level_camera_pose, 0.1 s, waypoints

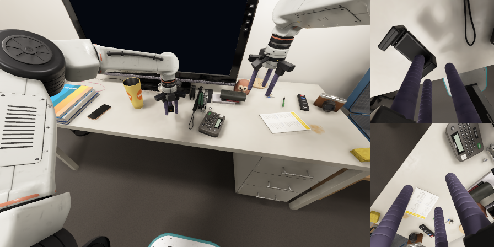R 302 314 503, 0 100 0, -99 0 17, 66. L -74 495 574, 0 100 0, 96 0 -28, 43. Camera 599, 0 72 70, 100 0 0
R576579376500600500401500517066 L481624394500600500596500472043

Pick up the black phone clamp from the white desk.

L483621393500600499584500446033
